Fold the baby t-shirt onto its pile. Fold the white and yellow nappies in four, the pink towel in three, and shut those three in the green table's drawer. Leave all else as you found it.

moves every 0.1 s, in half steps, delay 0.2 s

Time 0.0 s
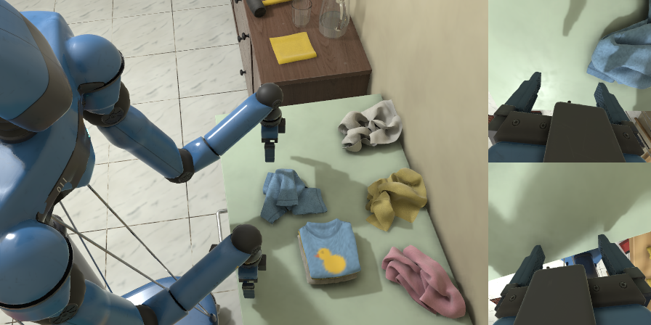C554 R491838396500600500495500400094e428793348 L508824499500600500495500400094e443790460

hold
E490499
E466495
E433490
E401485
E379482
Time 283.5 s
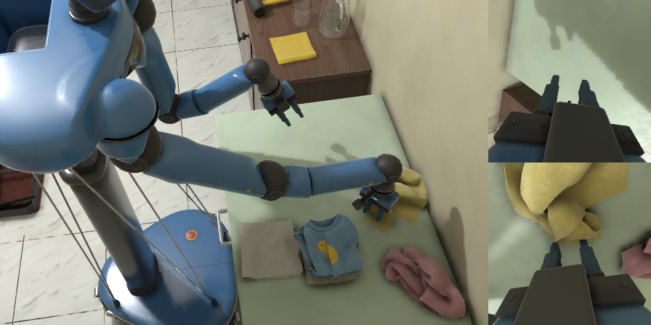C554 R582837444500600500574500432034e505765428 L528809515548588497417544467036e431798520

R491514491
R496518497
R503518504
R505512505 L500500500
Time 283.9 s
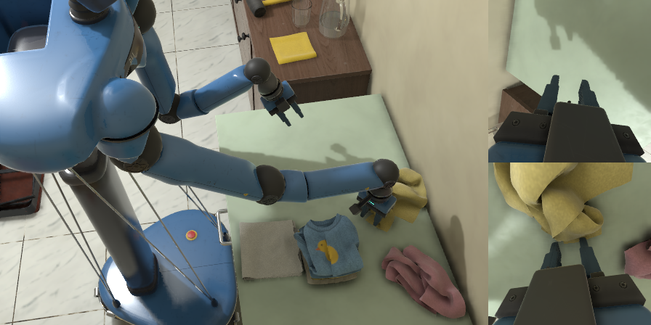C554 R580840442500600500574500432034e503767427 L528809515548588497417544467036e431798520

R502504502
hold
hold
hold
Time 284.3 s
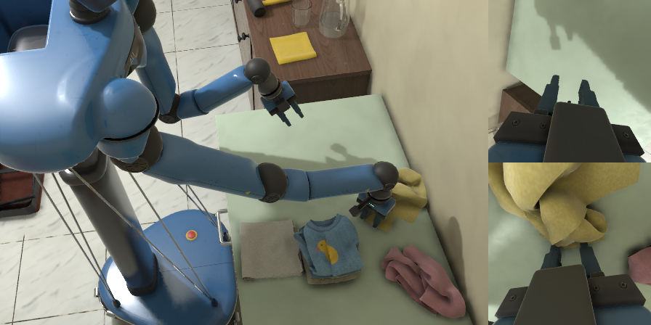C554 R581842442500600500574500432034e504766427 L528809515548588497417544467036e431798520

hold
R505504507
R511508511
R509506509
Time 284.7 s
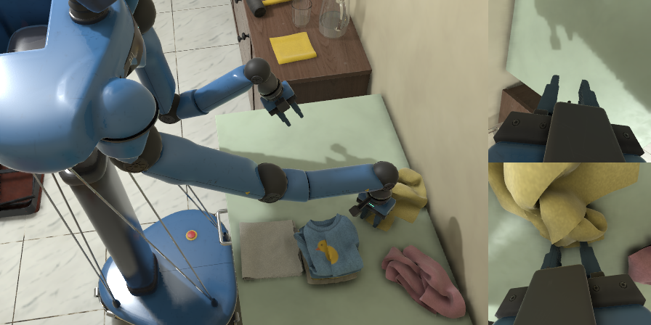C554 R581842442500600500574500432034e504766427 L528809515548588497417544467036e431798520

R502504502
R498504500
R498504500
hold
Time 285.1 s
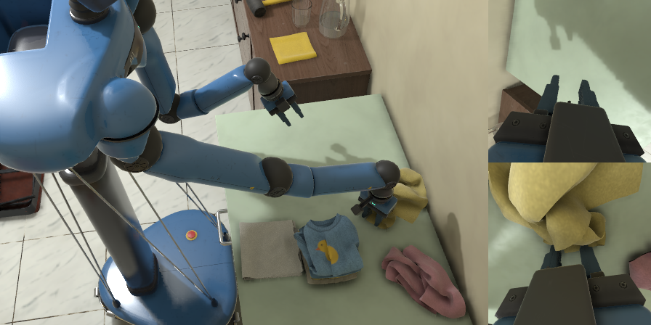C554 R582844444500600500574500432034e507762429 L528809515548588497417544467036e431798520

hold
hold
R500504500
R500504498502500500493
R501504496
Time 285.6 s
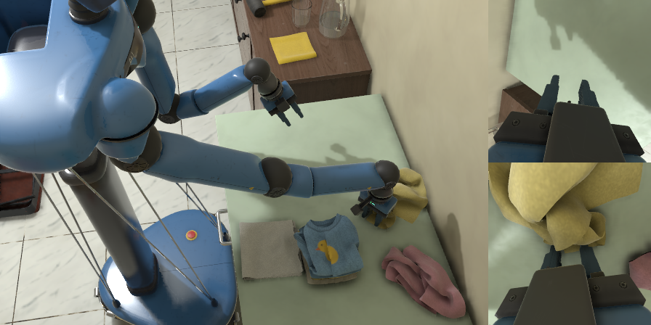C554 R582844444500600500574500432034e508761429 L528809515548588497417544467036e431798520

R503504494500500502486
R503504494
R503504494500500500490
R503504494500500500490
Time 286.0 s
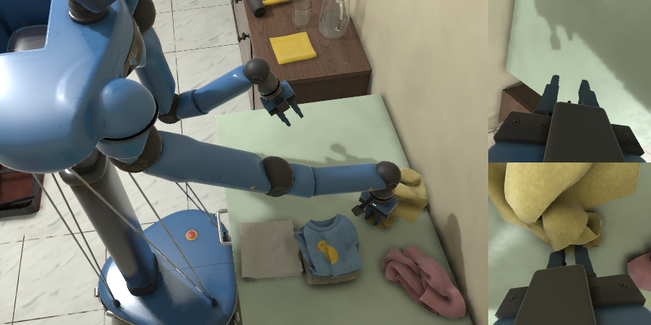C554 R583844443500600500574500432020e509760428 L528809515548588497417544467036e431798520

R503504494500500502497
R505504493
R505504495500500500495
R503504494
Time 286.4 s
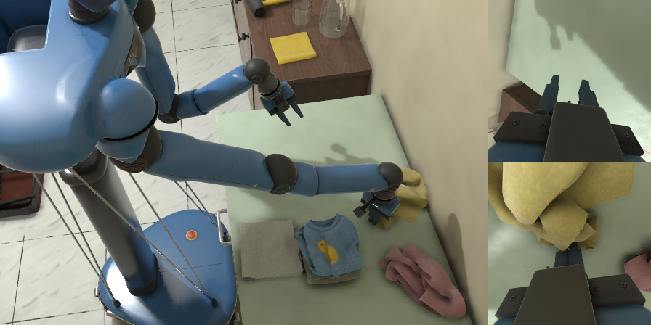C554 R584844442500600500574500432004e511756428 L528809515548588497417544467036e431798520

hold
R501504496
hold
hold
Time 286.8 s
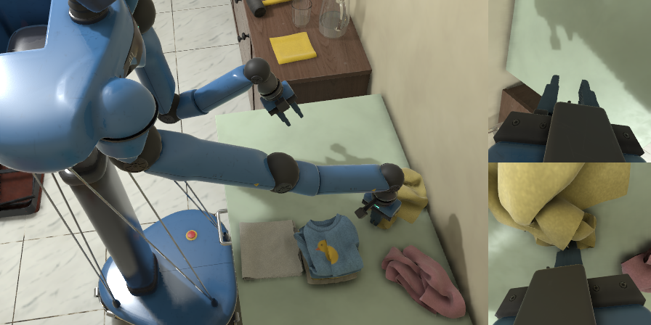C554 R585844441501600500574500432002e512756428 L528809515548588497417544467036e431798520

hold
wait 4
R495496505500498498500
R491486509501496494500
R486478512501494490500
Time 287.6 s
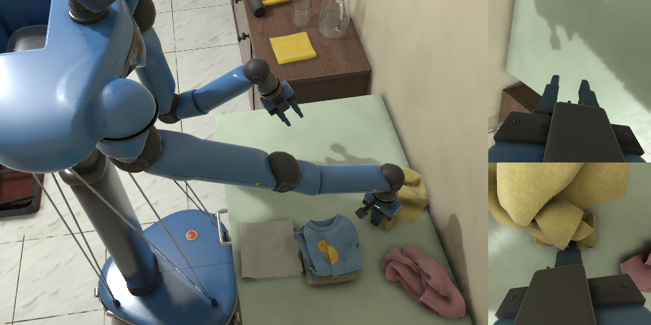C554 R585843442501600500574499433002e510758428 L528809515548588497417544467036e431798520

R481468518502494488500
R479460523502492486500
R478454527500488484500 L498498502
R480450532500488482500 L499498504
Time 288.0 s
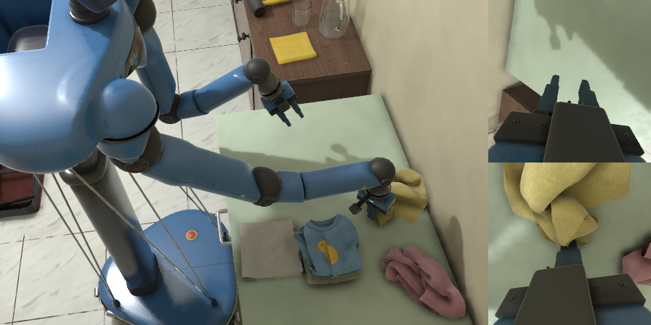C554 R582838445508600501576494436002e501770427 L528809515548588497417544467036e431798520

R483446538500486482500 L499496508500502498500
R483442540498484484500 L496494512499502496503
R482438544498484484500 L496494516
R482436546498484482500 L496492518500502498504
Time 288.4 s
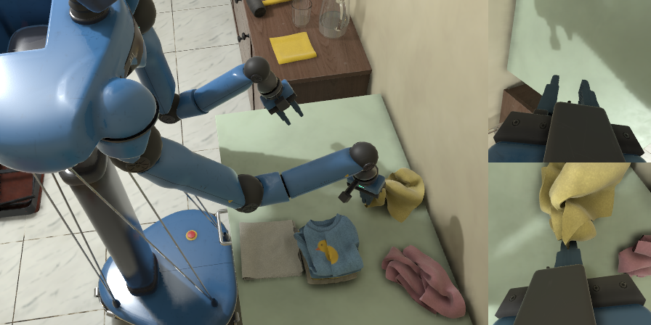C554 R578827452521598503581484444002e490779429 L528809516548587496417545468036e431798521

R484436542496484481500 L496492518499504496500
R485438540496484483500 L494492517499502496500
R487438541496484483500 L496492516499502496500
R487438541496484483500 L496492516
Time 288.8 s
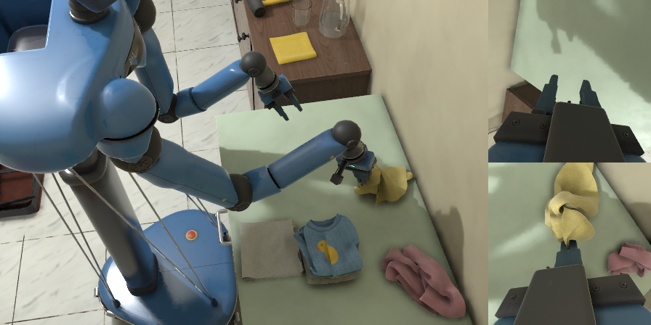C554 R574813462534594504584472454002e484783432 L527807520551586495417547468040e429798521

R487438541496484483500 L496494518498502498500
R487438541494484483500 L496494518497502496503
R489436539494486481500 L496492518497502496500
R489436539494486481500 L493492519497502496504
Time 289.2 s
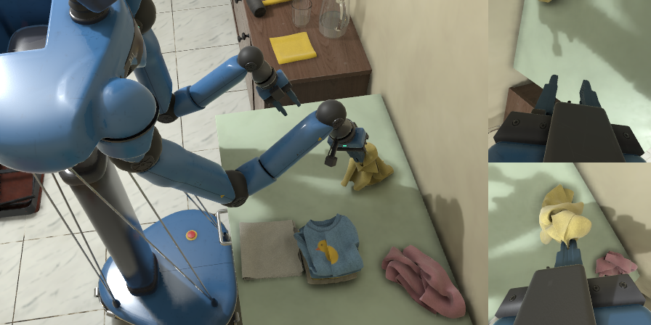C554 R571797472547588506584458467002e480783436 L526805524553584492418548469040e427798521

R489436537492486483500 L493494519497502496500
R489436535492486483500 L496494518497502496500
R490436531494486483500 L496492518498504498500
R491436525494488483500 L496492518498504498500
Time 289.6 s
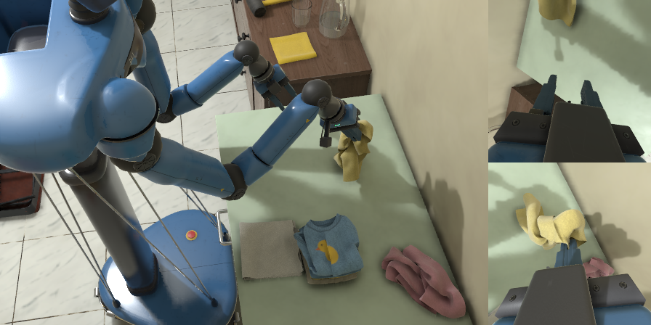C554 R568785479556582507581446477002e480783440 L525804527555583489419550469044e426798521

R491436521492490483500 L496492516497502496500
R493434519492490483500 L494494513497502496503
R494430517492490485500 L494492515496502497500
R492428515492490485500 L496492516496502497504
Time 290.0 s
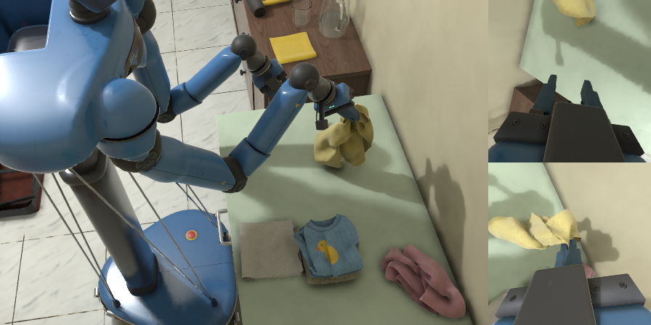C554 R566769485567574508574434488002e480780446 L523802532557581486420552470044e425798522

R492428515494490483500 L496492516497502496500
R494430513494492483500 L496492514497502496500
R494432511492492485500 L496492512496502497500
R494436511492492485500 L496492512496502497500
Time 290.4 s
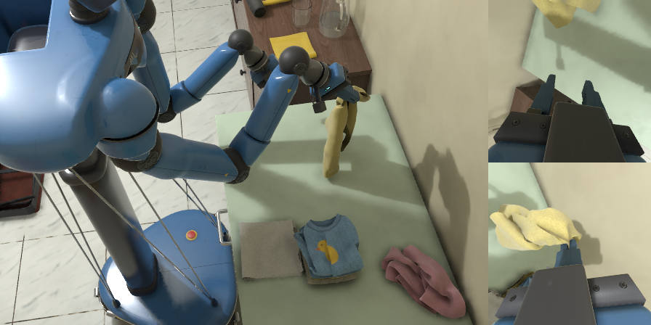C554 R565753488575566510566425497002e482777451 L523801535559579483421553470048e425798522

R494444511492492487500 L496494512498502498503
R495452509491492489500 L497494510498502498500
R497466506495496491500 L497496508
hold
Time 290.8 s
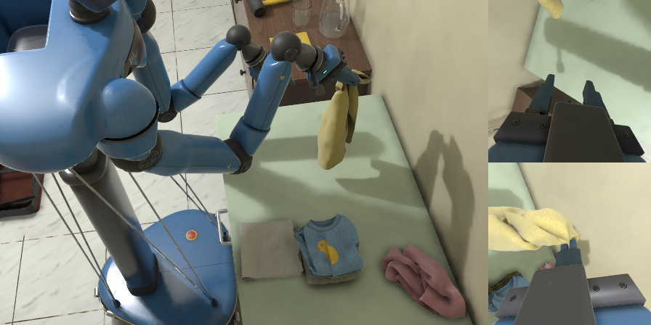C554 R564741490580559510558419506002e483773455 L522799537560577480421554470051e425798522

hold
R500500498
hold
hold
